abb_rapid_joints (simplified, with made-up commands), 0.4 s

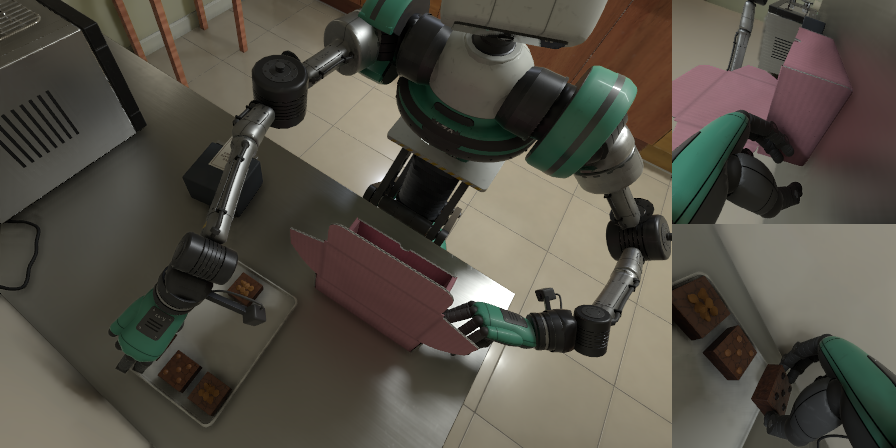R joints 100 11 -92 40 55 -64 20, 761 -175 965, 7 -44 -89, 99 15 0, 42, tips 15 19 124, 24 77 125, 6 74 125, -10 42 57, -22 41 52. L joints -8 50 16 122 108 -51 -88, 460 223 935, 63 -33 -70, -4 89 -46, 30, tips 15 -24 124, 24 -69 125, 6 -69 125, -10 -40 66, -22 -39 60. Torso joints 225. Base. Camera 731 106 1586, -45 -24 -86, -58 81 8
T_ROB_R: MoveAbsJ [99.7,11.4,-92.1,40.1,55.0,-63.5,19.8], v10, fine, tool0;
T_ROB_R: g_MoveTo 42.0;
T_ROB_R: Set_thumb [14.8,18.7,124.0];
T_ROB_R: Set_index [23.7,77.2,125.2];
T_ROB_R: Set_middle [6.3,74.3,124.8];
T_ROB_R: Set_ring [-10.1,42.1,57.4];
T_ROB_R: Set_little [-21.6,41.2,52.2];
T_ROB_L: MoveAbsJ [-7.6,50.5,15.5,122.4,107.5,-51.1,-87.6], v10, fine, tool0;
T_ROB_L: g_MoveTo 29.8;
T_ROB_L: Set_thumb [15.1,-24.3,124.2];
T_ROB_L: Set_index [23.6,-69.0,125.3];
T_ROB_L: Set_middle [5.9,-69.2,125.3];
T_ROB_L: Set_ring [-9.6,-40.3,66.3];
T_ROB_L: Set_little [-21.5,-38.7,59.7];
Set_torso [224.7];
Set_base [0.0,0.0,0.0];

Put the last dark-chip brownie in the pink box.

T_ROB_R: MoveAbsJ [100.3,24.7,-91.3,61.8,54.8,-62.1,17.4], v300, fine, tool0;
T_ROB_R: g_MoveTo 27.2;
T_ROB_R: Set_thumb [15.5,25.0,123.2];
T_ROB_R: Set_index [23.3,72.8,124.8];
T_ROB_R: Set_middle [6.3,72.9,124.6];
T_ROB_R: Set_ring [-10.5,41.5,57.9];
T_ROB_R: Set_little [-21.2,41.3,52.2];
T_ROB_L: MoveAbsJ [-7.7,50.5,15.6,122.5,107.5,-51.1,-87.6], v10, fine, tool0;
T_ROB_L: g_MoveTo 29.7;
T_ROB_L: Set_thumb [14.9,-24.4,124.2];
T_ROB_L: Set_index [23.6,-68.9,125.3];
T_ROB_L: Set_middle [5.9,-69.2,125.4];
T_ROB_L: Set_ring [-9.6,-40.4,65.9];
T_ROB_L: Set_little [-21.4,-38.7,59.8];
Set_base [0.1,0.1,0.0];
